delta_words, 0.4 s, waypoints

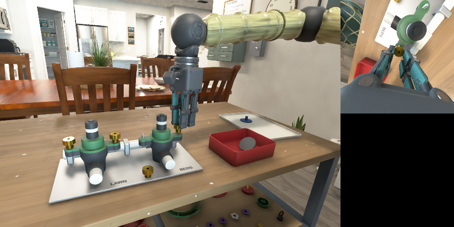R 44 184 516, 0 100 0, -58 0 82, 23. Camera 1105, 1 31 95, 100 -4 0

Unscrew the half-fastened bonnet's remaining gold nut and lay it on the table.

R left 10 away 6 ccw 47 close 4
